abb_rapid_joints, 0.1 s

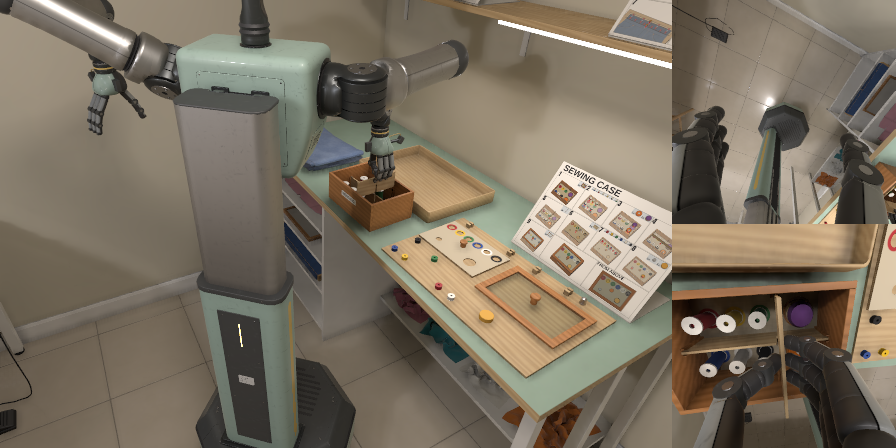R joints 95 34 -120 97 -68 3 -76, 499 -226 145, -8 -7 -99, -67 -74 11, 0, tips 0 -10 145, 23 7 146, 0 6 147, -23 6 146. L joints 43 138 -52 135 -66 24 -102, 198 527 369, 1 0 -100, 90 -43 1, 126, tips 0 76 145, 23 -74 147, 0 -74 147, -23 -74 147. Torso joints 859. Base. Camera -931 -437 917, 80 20 -56, 26 -97 2
T_ROB_R: MoveAbsJ [94.9,33.9,-120.0,97.0,-68.3,2.9,-75.7], vmax, fine, tool0;
T_ROB_R: g_MoveTo 0.0;
T_ROB_R: Set_thumb [0.0,-10.1,144.5];
T_ROB_R: Set_index [23.0,7.3,146.1];
T_ROB_R: Set_middle [0.0,6.4,146.9];
T_ROB_R: Set_ring [-23.0,6.3,146.4];
T_ROB_L: MoveAbsJ [43.2,138.1,-52.2,135.5,-66.2,23.9,-101.5], vmax, fine, tool0;
T_ROB_L: g_MoveTo 126.1;
T_ROB_L: Set_thumb [0.0,75.7,144.9];
T_ROB_L: Set_index [23.0,-74.1,146.5];
T_ROB_L: Set_middle [0.0,-74.1,146.5];
T_ROB_L: Set_ring [-23.0,-74.1,146.5];
Set_torso [858.8];
Set_base [0.0,0.0,0.0];

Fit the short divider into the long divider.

T_ROB_R: MoveAbsJ [94.4,33.7,-120.2,96.6,-67.9,2.6,-75.9], vmax, fine, tool0;
T_ROB_R: g_MoveTo 0.1;
T_ROB_R: Set_thumb [0.0,1.3,139.5];
T_ROB_R: Set_index [23.0,2.2,144.0];
T_ROB_R: Set_middle [0.0,-2.4,143.0];
T_ROB_R: Set_ring [-23.0,0.0,143.8];
Set_base [-0.2,0.0,0.0];
